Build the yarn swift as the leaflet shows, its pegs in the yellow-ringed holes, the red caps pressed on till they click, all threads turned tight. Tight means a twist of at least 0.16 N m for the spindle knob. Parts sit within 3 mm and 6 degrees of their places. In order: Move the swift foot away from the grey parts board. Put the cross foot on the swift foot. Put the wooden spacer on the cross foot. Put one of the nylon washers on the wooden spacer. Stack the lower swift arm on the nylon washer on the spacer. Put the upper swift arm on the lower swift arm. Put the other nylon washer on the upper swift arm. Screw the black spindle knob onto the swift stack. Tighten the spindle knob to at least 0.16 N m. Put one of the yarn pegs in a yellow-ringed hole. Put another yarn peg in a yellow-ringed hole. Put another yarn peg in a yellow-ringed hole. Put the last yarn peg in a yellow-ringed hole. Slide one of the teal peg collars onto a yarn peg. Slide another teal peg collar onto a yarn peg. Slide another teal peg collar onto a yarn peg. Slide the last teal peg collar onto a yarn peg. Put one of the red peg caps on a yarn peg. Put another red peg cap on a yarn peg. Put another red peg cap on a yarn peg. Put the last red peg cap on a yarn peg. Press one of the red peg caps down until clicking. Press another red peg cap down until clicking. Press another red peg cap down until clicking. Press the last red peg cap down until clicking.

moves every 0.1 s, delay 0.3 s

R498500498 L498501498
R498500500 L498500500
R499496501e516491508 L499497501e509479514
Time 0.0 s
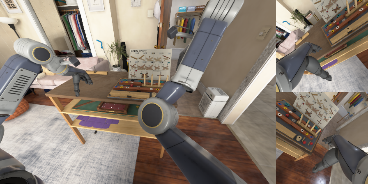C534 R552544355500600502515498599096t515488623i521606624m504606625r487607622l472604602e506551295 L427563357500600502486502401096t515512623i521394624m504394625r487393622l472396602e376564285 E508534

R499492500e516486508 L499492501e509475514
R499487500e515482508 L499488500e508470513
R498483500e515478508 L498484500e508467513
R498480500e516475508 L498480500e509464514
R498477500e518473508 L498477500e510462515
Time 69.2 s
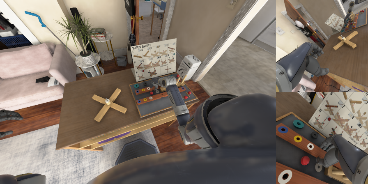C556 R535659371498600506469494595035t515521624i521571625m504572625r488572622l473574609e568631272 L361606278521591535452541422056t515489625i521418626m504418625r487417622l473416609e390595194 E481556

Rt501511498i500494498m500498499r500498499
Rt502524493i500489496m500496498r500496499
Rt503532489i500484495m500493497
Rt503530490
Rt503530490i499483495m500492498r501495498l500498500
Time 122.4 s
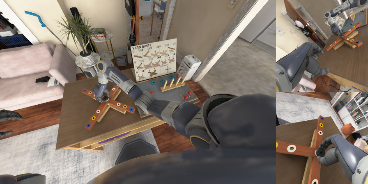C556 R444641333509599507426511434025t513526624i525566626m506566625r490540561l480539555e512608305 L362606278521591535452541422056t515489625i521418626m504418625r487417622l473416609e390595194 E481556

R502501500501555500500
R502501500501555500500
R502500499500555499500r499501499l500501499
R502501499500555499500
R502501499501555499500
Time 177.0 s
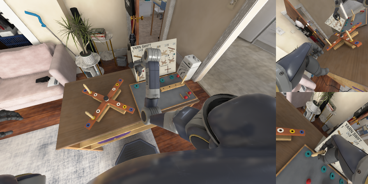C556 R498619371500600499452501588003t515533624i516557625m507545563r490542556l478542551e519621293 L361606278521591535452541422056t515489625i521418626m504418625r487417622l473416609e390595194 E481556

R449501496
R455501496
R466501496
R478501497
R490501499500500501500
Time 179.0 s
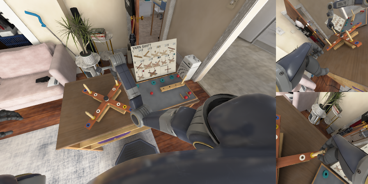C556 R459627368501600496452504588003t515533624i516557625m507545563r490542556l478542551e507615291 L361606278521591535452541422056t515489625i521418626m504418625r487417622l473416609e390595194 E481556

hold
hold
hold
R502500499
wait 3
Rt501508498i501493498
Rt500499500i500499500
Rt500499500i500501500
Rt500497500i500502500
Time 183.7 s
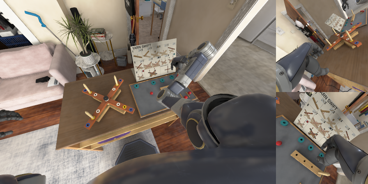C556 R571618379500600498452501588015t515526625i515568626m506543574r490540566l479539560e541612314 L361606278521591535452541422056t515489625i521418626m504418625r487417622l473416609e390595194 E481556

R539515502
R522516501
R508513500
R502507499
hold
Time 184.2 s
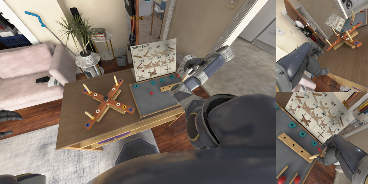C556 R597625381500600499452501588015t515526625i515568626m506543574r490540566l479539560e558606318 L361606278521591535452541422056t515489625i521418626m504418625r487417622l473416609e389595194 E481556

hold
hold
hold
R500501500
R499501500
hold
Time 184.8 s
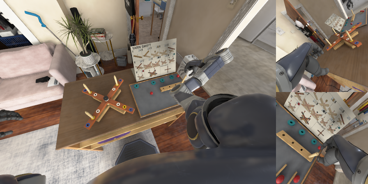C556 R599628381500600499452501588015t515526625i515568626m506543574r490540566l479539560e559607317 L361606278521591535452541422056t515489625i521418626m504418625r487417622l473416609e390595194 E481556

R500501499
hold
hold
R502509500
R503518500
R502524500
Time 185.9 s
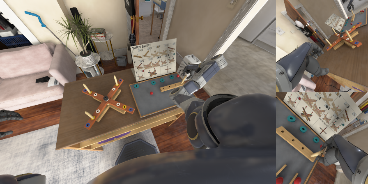C556 R599638382500600499452501588011t515528625i515565626m506543574r490540566l479539560e559610315 L361606278521591535452541422056t515489625i521418626m504418625r487417622l473416609e390595194 E481556

Rt500501500i501494499
Rt501506498i502492497m500500499r500500499l500500499
Rt501512496i502488495m500500497r500500497l500500497
Rt502517494i502486494l501500497
Rm500500497r500500497
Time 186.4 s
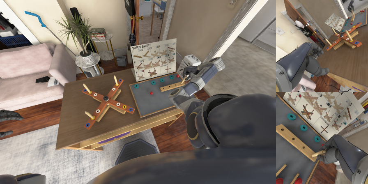C556 R599641382500600500453500588004t515531625i516557627m506544574r490540566l479539560e559611314 L361606278521591535452541422056t515489625i521418626m504418625r487417622l473416609e390595194 E481556

Rt502515495m500500497r500500497l501501498
R501499499t502514496m500500497l500500498
R501494499m500500497r500500497l500500498
R501486499m500500497l500500498e499491508
R499476499m500500497r500501497l500501498
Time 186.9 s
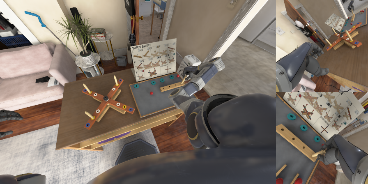C556 R599641381500600500452500588002t515533624i516557626m506544569r490540561l479540556e558611313 L361606278521591535452541422056t515489625i521418626m504418625r487417622l473416609e390595194 E481556

R494467496
R482462489m500500497l500501498
R468462482r499501499
R456472476
R448485472
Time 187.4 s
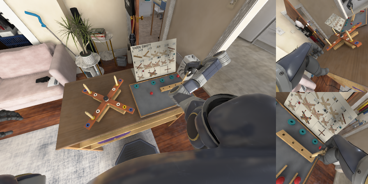C556 R597629380500600500453500588003t515533624i516557626m507544565r491541558l479541553e558608316 L361606278521591535452541422056t515489625i521418626m504418625r487417622l473416609e390595194 E481556

R445495471t502515495m500501499r500501499l500501499e466516483
R445500470e467517479
R445503470e474519473
R445504470e483520468
R445503470e486517467
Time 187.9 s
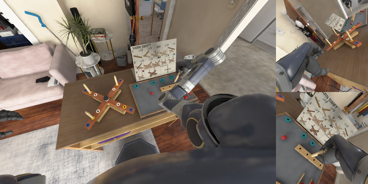C556 R571617367501600500453500588003t515533624i516557626m507545563r490542556l478542551e543615310 L361606278521591535452541422056t515489625i521418626m504418625r487417622l473416609e390595194 E481556

R445503470
R445503470
R445503470
R446503470
R447503470
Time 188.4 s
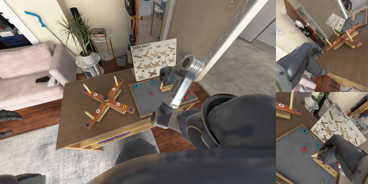C556 R540618351501600500453500588003t515533624i516557626m507545563r490542556l478542551e533627291 L361606278521591535452541422056t515489625i521418626m504418625r487417622l473416609e390595194 E481556

R447503470
R446503471
R446503471
R447502471
R450502472
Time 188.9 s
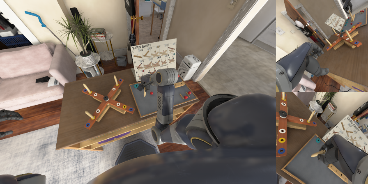C556 R509619335501600500453501588003t515533624i516557626m507545563r490542556l478542551e533632273 L361606278521591535452541422056t515489625i521418626m504418625r487417622l473416609e390595194 E481556

R455502475
R466502481
R479501487e484495500
R490501494
hold
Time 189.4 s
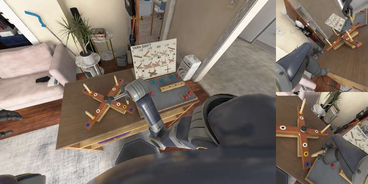C556 R482619321501600500452501588003t515533624i516557626m507545563r490542556l478542551e530632269 L361606278521591535452541422056t515489625i521418626m504418625r487417622l473416609e390595194 E481556

hold
hold
R502501499
R502502499
R502505500499500501500
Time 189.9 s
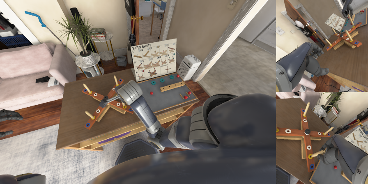C556 R478619318500600500453501588003t515533624i516557626m507545563r490542556l478542551e528631268 L361606278521591535452541422056t515489625i521418626m504418625r487417622l473416609e390595194 E481556

R502508501
R502510501499500501500
R502510501
R501510500
R501511499
R501512499
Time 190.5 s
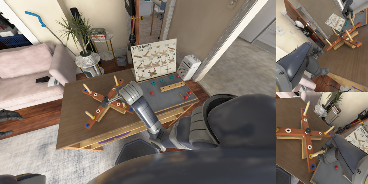C556 R478622319499600498453501588003t515533624i516557626m507545563r490542556l478542551e530632267 L361606278521591535452541422056t515489625i521418626m504418625r487417622l473416609e390595194 E481556

R502511499
R502507499500500500500
hold
hold
Rt502511497i502489496r500501500
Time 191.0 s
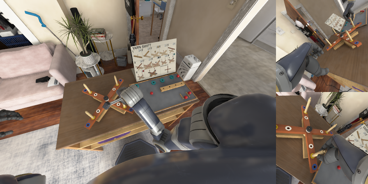C556 R478628319499600498453501588003t515533624i516557626m507545563r490542556l478542551e535633265 L361606278521591535452541422056t515489625i521418626m504418625r487417622l473416609e390595194 E481556

R501501500t501504499i501496499r500501500
Rt500499500i500501500r500499500
Rt500498500i500502500r500499500
Rt500497500i499503500
Rt500496500i499504500
Rt500493500i499509499m500499505r500499504l500498504
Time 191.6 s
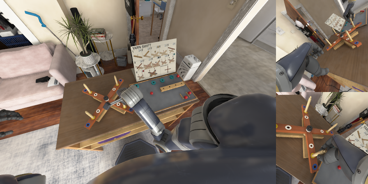C556 R478628319499600498453502588005t515532624i516558626m507545563r490543556l478542551e535633265 L361606278521591535452541422056t515489625i521418626m504418625r487417622l473416609e390595194 E481556

Rt500496500m500499504l500499503
Rm500499507r500499507l501498505
Rl500500503
Rm500501504r500500504l500500503
Rm500500502l500500502
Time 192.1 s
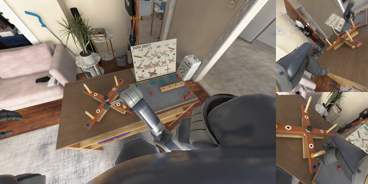C556 R478628319499600498453502588015t515525624i515567625m507544566r490541559l478541553e535633265 L361606278521591535452541422056t515489625i521418626m504418625r487417622l473416609e390595194 E481556

R501500499m499500502r500500502
R501495499m499500502l500500501
R501489499m500500502l500500501
R502482500m500500502
R502478500l501499501
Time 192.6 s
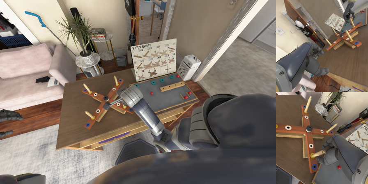C556 R478628319499600498453502588016t515525624i515569625m507544572r490541565l478540558e535633265 L361606278521591535452541422056t515489625i521418626m504418625r487417622l473416609e390595194 E481556

R501481499
R501487499
R502494499
hold
hold
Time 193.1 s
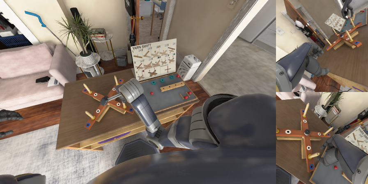C556 R478618319499600498453502588016t515525624i515569625m506543574r490540566l479539559e527631269 L361606278521591535452541422056t515489625i521418626m504418625r487417622l473416609e390595194 E481556

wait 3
Rt500496501i500505502
Rt500485502i499516502
Rt500474501i500528500
Rt500470498i500528497
Rt500478496i501519496
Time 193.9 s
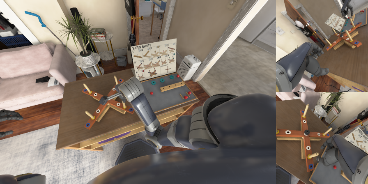C556 R478617319499600498453502588021t515522625i515573627m506543574r490540566l479539559e525630270 L361606278521591535452541422056t515489625i521418626m504418625r487417622l473416609e390595194 E481556

hold
hold
Rt500498500
hold
R501501500t501508502i500492502
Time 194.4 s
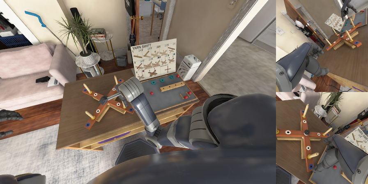C556 R478617319499600498453502588071t515489623i515605624m506544574r490540566l479539559e525630270 L361606278521591535452541422056t515489625i521418626m504418625r487417622l473416609e390595194 E481556

R503504506499504501500t501516501i500482499
R506508515499509503500t500515499i500483496
R510514525499515505500t500511494i500487488
R514518534498521506500t500511488
R516521540498525507500t500510486i500496493
R517522542499526508500t499505491i500497494
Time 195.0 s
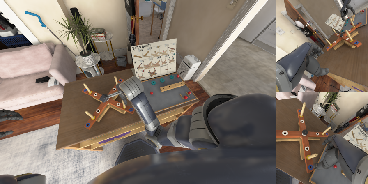C556 R479618322497600497458502591049t516502624i515588623m506544574r490540566l479539559e526631270 L361606278521591535452541422056t515489625i521418626m504418625r487417622l473416609e390595194 E481556

R517522542501527509500t499501499i500497498
R517523543502527509500t500503500i501495498m500500498r500500498l500500499
R517523543502527509500t501500500i500499500m501500500r499500500l500500501
R517523542503527508500t500502499i500498499m500500499r500500499l500500499
R516524542504527508500t500504499i500496499m500500497r500500497l500500498
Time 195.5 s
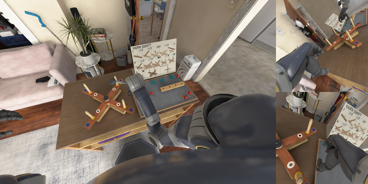C556 R486629344482598499503502600032t515514610i515579610m506544574r490540566l479539559e529631270 L361606278521591535452541422056t515489625i521418626m504418625r487417622l473416609e390595194 E481556

R515526541505527507500t500505499l501500497
R513531536505524506500t501504498i501497498m500500497r500500497l501501497
R511536529505520505500t500496499i499505500m500500503r500500502l500500502
R507532517504512503500t500495499i499506500m500500504r500500502l500500502
R503525506r500500502l500499502
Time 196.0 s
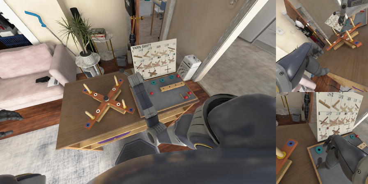C556 R494642368471594516551501586025t516519609i516574609m506544571r490540563l479539557e526630273 L361606278521591535452541422056t515489625i521418626m504418625r487417622l473416609e390595194 E481556

R501515500r500500502l500500502
hold
R501501499500500500500
hold
hold
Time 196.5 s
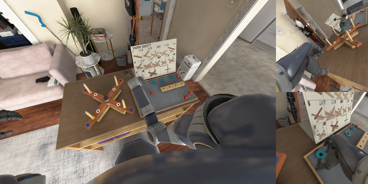C556 R497656377470592526566500575031t516515608i516579608m506544574r490540565l479539559e527630273 L361606278521591535452541422056t515489625i521418626m504418625r487417622l473416609e390595194 E481556

hold
R501507501
R502514502
R502519501
R502519500t500503499i500496499
R501517500t501504499i501495500
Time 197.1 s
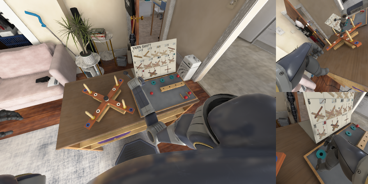C556 R497658377471592526566500575031t516515608i516579608m506544574r490540566l478539560e527630273 L361606278521591535452541422056t515489625i521418626m504418625r487417622l473416609e390595194 E481556

R501512500
R501507499t501505500i501495500
Rt500504500i500495500
Ri500495500
Rt499499499i500499499
